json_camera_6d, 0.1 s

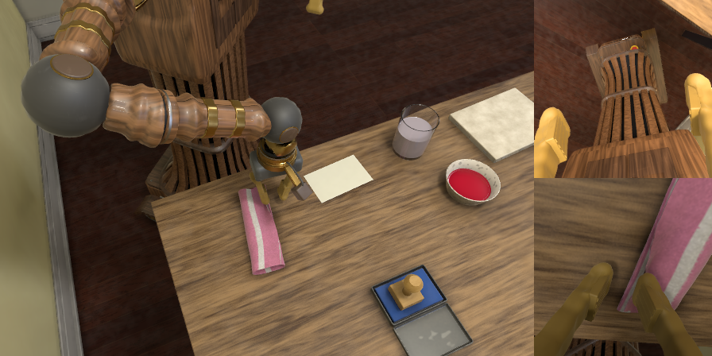R 13 31 801, -3 58 82, -96 22 -18, 20. L 108 -349 746, 3 57 82, -38 76 -52, 100. Camera 709, -3 -57 -82
{"right": {"position": [0.013, 0.031, 0.801], "rotation": [0.282, 0.787, -0.548, -0.959, 0.216, -0.184], "gripper": 0.020}, "left": {"position": [0.108, -0.349, 0.746], "rotation": [0.923, 0.303, -0.238, -0.384, 0.765, -0.517], "gripper": 0.100}}

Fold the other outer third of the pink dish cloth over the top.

{"right": {"position": [0.023, 0.000, 0.762], "rotation": [0.278, 0.788, -0.549, -0.960, 0.235, -0.149], "gripper": 0.054}, "left": {"position": [0.108, -0.350, 0.746], "rotation": [0.923, 0.302, -0.239, -0.385, 0.764, -0.518], "gripper": 0.100}}
